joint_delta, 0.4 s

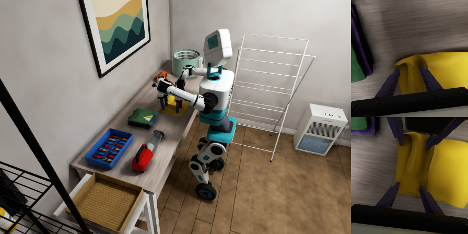R joints 83 11 -84 112 82 -98 99, 333 12 39, 6 -2 -100, 3 -100 2, 64. L joints 110 9 -119 83 -61 69 64, 465 19 38, -7 -2 -100, 3 -100 2, 63. Torso joints 336. Base. Camera -175 1373 1111, 29 -73 -62, -93 -37 0

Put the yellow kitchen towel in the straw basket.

R489490489486487508502500 L498511490527485478514500 B500500500
